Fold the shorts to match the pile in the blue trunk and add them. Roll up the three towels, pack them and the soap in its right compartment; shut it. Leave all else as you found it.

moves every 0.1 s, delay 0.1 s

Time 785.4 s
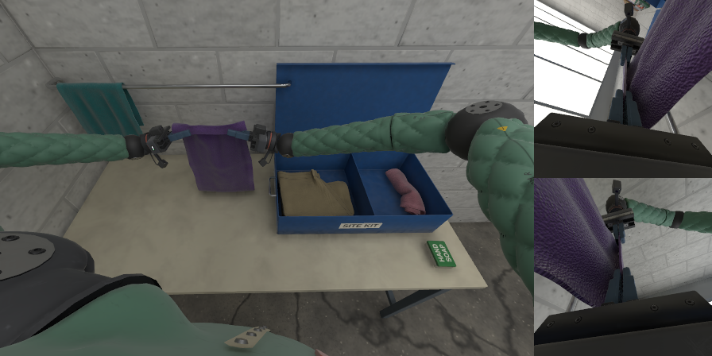C550 R467622403403475504501480402004e607570334 L435622402597475509497521598003e324563309 E520549

R501521473512499498500 L499522472512501503500
R501523471513500498500 L500523471513501503500
R501523471513500498500e499515497 L500522471513500503500
R501522471513500497500 L499522471513500503500
R501522471513499497500 L499522472512501503500
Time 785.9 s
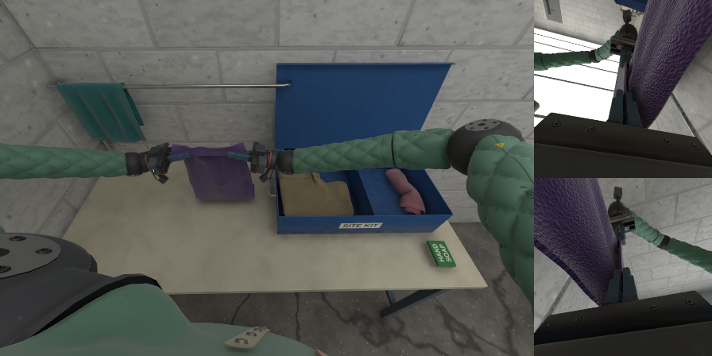C550 R466634389402478499501501400003e611578331 L435635388598479503497499600003e323564307 E520549

R501523472513499498500 L499522472512501503500
R501521474512499498500 L500520474511500503500
R501513482 L500513483508500502500
R502504492503500499500 L500505492
hold
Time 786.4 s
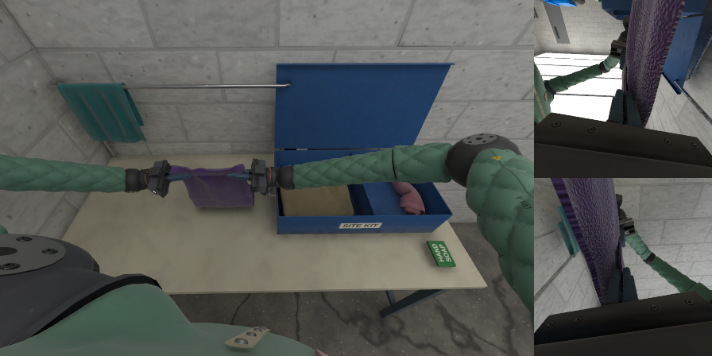C550 R466645377402483494502520402003e613585329 L434645376598482499497480598003e323565307 E520549

R501499499
hold
L499498499
hold
hold
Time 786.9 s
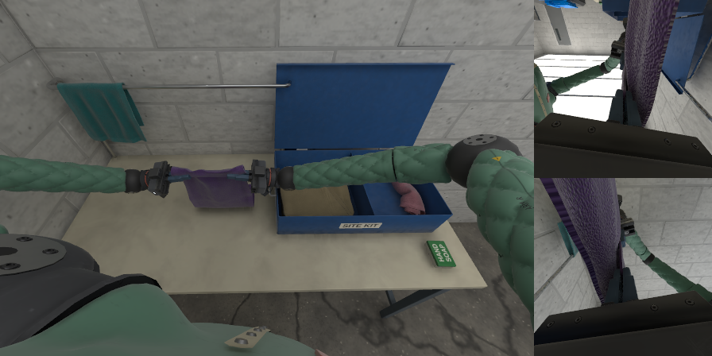C550 R466645377402483494502521402003e613585329 L434646376598483499498479598003e323565307 E520549

hold
hold
hold
hold
hold
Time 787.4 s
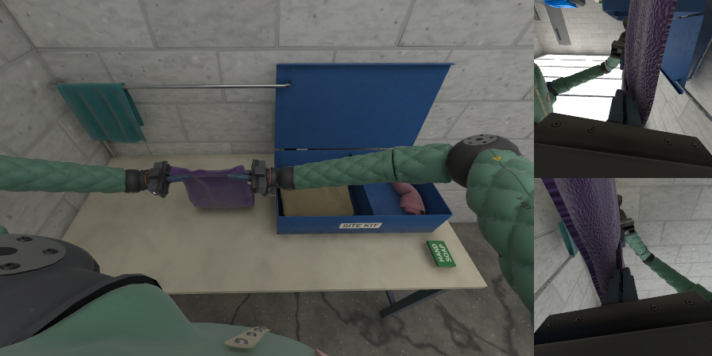C550 R466645377402483494502521402003e613585329 L434646376598483499498479598003e323565307 E520549

hold
hold
hold
hold
hold
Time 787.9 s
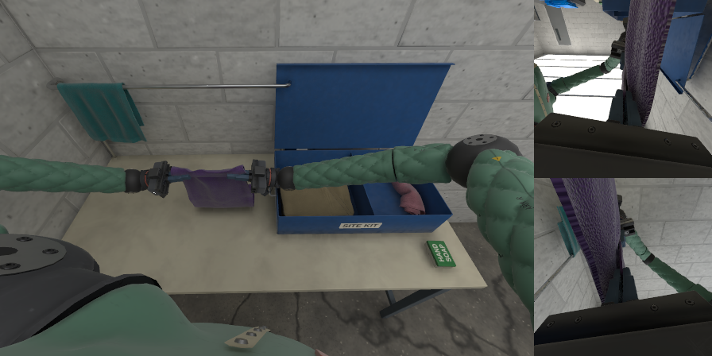C550 R466645377402483494502521402003e613585329 L434646376598483499498479598003e323565307 E520549

hold
hold
hold
hold
hold
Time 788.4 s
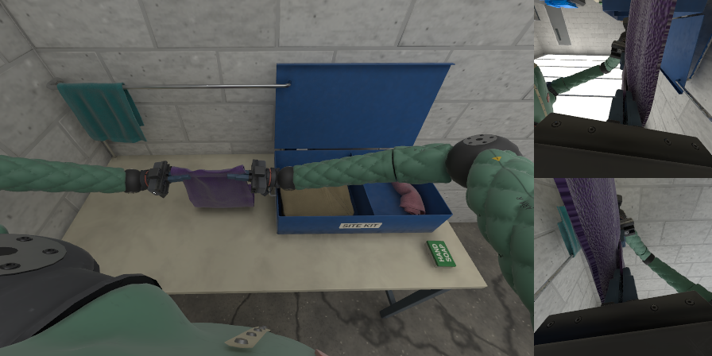C550 R466645377402483494502521402003e613585329 L434646376598483499498479598003e323565307 E520549

hold
hold
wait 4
R501503488504501499500e498503500 L499503489504499502500
R501508477508502497500e504507496 L499508478508498504500
R501511471511503497500e508511493 L499510471510498504500
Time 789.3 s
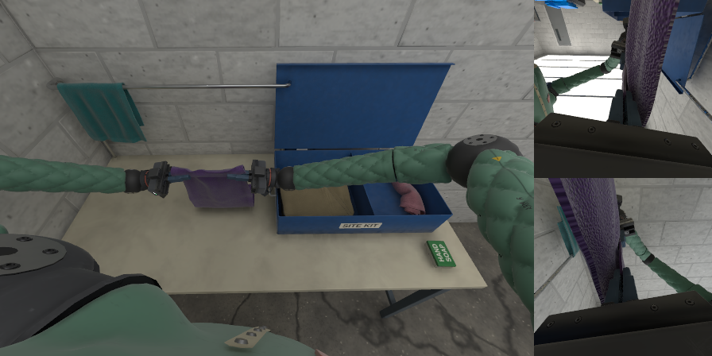C550 R466646375402484494502522403003e614585328 L434646374599483499497477597003e323565306 E520549

R502511472512502497500 L500510472511498504500
R501512473511502496500 L499512474511498504500
R501512475511502496500 L499512475511498505500
R501513475512502496500 L499512476512498505500
R501513475513502496500 L499513476512498505500
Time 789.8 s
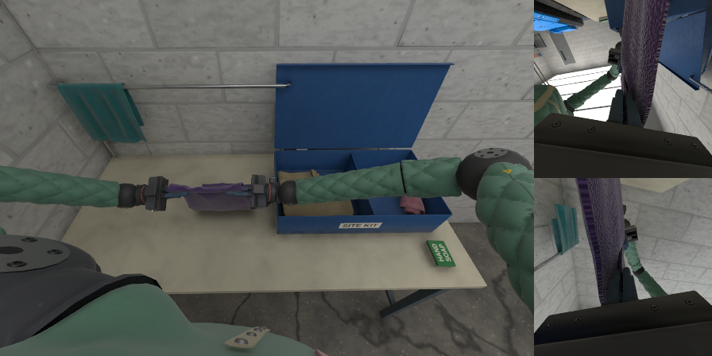C550 R465652362401491496500541409003e620591324 L434653362600490500496459591003e321561303 E520549

R502512477513502497500 L498513477513498504500
R501513477513501497500 L499513477513499504500
R501514478514501496500e502512494 L499513478513499505500
R502514479514501496500 L499514479514499505500
R502514480514501498500 L498514481514499503500
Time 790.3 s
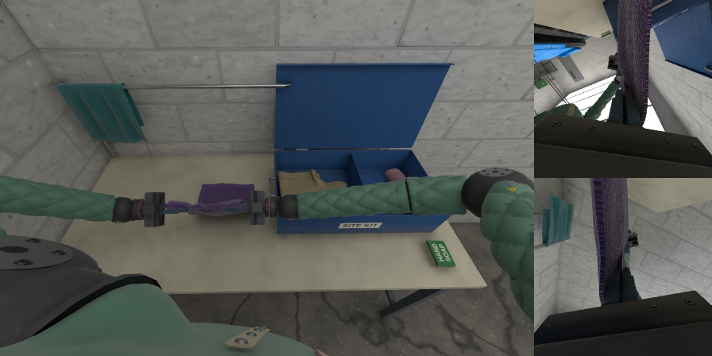C550 R465660351400497497501560420003e625599318 L434660350600497502497440580003e320560301 E520549

R502515481515500499500 L499515481514500502500
R501515482515500500500 L499515482514500501500
R502515484514500500500 L499515483515500501500
R502515484515500500500 L499515484515500500500
R501515484515500500500 L499515485515500500500
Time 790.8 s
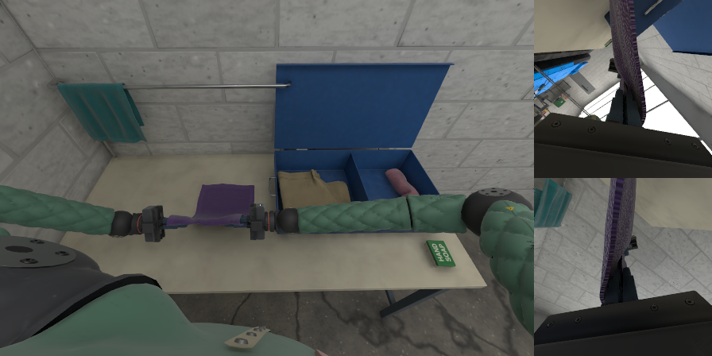C550 R465668342400500497502578438003e628609312 L434668341600500502499422562003e320562302 E520549

R501515485516501501500 L499515486515500501500
R502515487516501501500 L499516487516500501500
R502515488516500500500e497516491 L499515489516500501500
R502515490516500500500e496513493 L499515490516500501500e505512507
R501514491516500500500 L499514491516500501500e505511508
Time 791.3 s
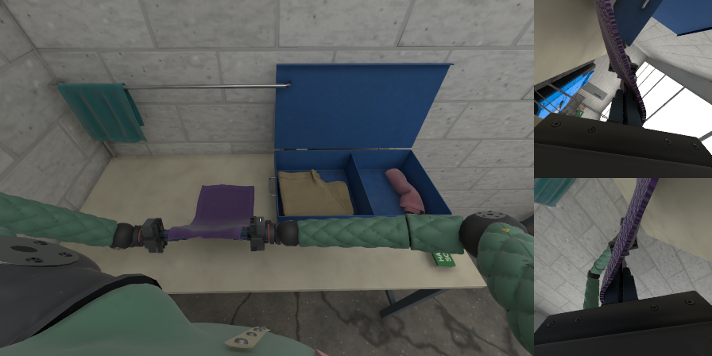C550 R465676336400500498501592461003e629620304 L434676335600500502499408539003e321568304 E520549

R502514492516500500500 L500513493517500501500
R502514493517500499500 L499514492517500502500
R502513493517500499500 L499513493517500502500
R502512493517500499500 L500513494517500502500
R502512494517500499500 L500513494517500503500
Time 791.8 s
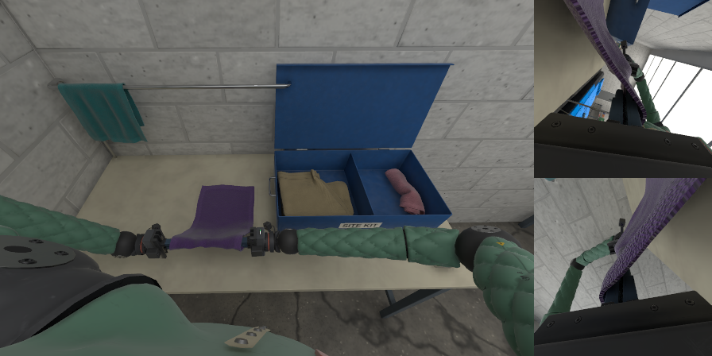C550 R465684332400501497502599489003e628628299 L433684331600501502501401510003e323573306 E520549

R502512494518500498500 L499513495517500503500
R501512495518500498500 L499512496517500503500
R502512495518499498500 L499512495517501503500
R502512495517499497500 L500511495517501504500
R502512496518499497500 L500511495518501504500
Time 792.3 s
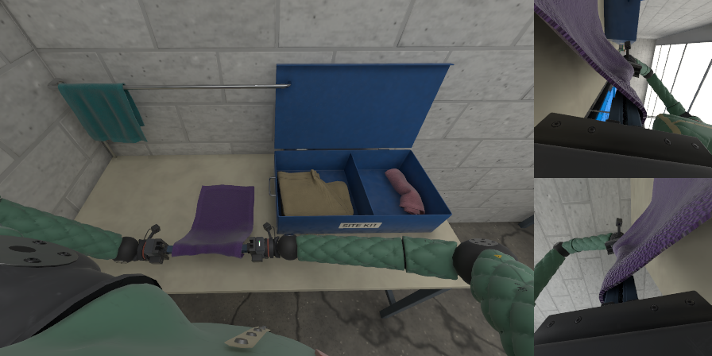C550 R465691329400505497504598520003e628634294 L433691329600505502505402481003e324576307 E520549

R502512495518499497500e497505498 L500511495518501504500
R502512494518499497500e497505498 L499512494517501504500
R502511494517499497500 L499512495517501504500
R501510495517498497500 L499511495517502504500
R501510495517498496500 L500510495517502505500
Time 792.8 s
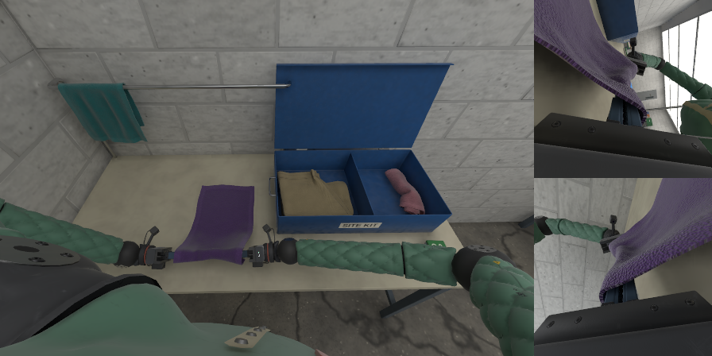C550 R465697327401511498508587548003e627637291 L433697326599511502510413452003e325579307 E520549

R501510495517498496500 L500510495517502506500
R502510494518498495500 L500510495517503506500
R502510494517497495500 L500510494517503506500
R501510494517497495500 L500510494516503506500
R501509494517496495500 L500509494516504506500
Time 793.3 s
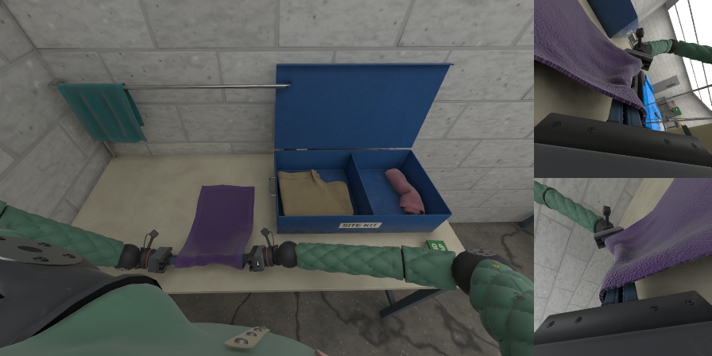C550 R465703325402519498512568572003e627638290 L434703324598519502515432428003e325580306 E520549

R501509494517496494500 L500509495516504507500
R501508494516496493500 L500509494516504507500
R501508494515496494500 L500508494515504507500
R501504497510497496500 L500504496510503504500
hold
